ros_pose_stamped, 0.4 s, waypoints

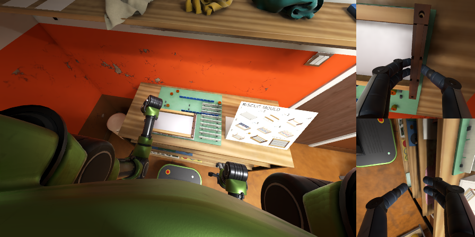R 187 -221 878, 38 0 -93, 93 0 38, 31, tips 0 -25 145, 12 24 147, -12 24 147. L 469 269 885, 9 -6 -99, 1 100 -6, 14, tips 0 16 144, 12 -15 146, -12 -15 146. Base. Camera 94 11 1662, 45 8 -89, 18 -98 0
right_pose: {position: {x: 0.1871, y: -0.2213, z: 0.8784}, orientation: {x: 0.693, y: 0.695, z: 0.136, w: 0.137}}
right_gripper: {position: 0.0310}
right_thumb: {thumb_x: 0.0000, thumb_y: -0.0246, thumb_z: 0.1452}
right_index: {index_x: 0.0115, index_y: 0.0235, index_z: 0.1468}
right_middle: {middle_x: -0.0115, middle_y: 0.0235, middle_z: 0.1468}
left_pose: {position: {x: 0.4693, y: 0.2693, z: 0.8848}, orientation: {x: 0.004, y: 0.999, z: -0.029, w: 0.044}}
left_gripper: {position: 0.0137}
left_thumb: {thumb_x: 0.0000, thumb_y: 0.0161, thumb_z: 0.1437}
left_index: {index_x: 0.0115, index_y: -0.0148, index_z: 0.1460}
left_middle: {middle_x: -0.0115, middle_y: -0.0148, middle_z: 0.1462}
base: {forward: 0.0000, left: 0.0000, turn_left: 0.000}

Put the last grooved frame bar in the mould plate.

right_pose: {position: {x: 0.1872, y: -0.2222, z: 0.8785}, orientation: {x: 0.693, y: 0.694, z: 0.140, w: 0.136}}
right_gripper: {position: 0.0312}
right_thumb: {thumb_x: 0.0000, thumb_y: -0.0249, thumb_z: 0.1452}
right_index: {index_x: 0.0115, index_y: 0.0239, index_z: 0.1469}
right_middle: {middle_x: -0.0115, middle_y: 0.0239, middle_z: 0.1469}
left_pose: {position: {x: 0.4694, y: 0.2691, z: 0.8791}, orientation: {x: 0.004, y: 0.999, z: -0.034, w: 0.041}}
left_gripper: {position: 0.0000}
left_thumb: {thumb_x: 0.0000, thumb_y: -0.0077, thumb_z: 0.1320}
left_index: {index_x: 0.0115, index_y: 0.0045, index_z: 0.1377}
left_middle: {middle_x: -0.0115, middle_y: 0.0044, middle_z: 0.1378}
base: {forward: -0.0005, left: -0.0006, turn_left: 0.000}
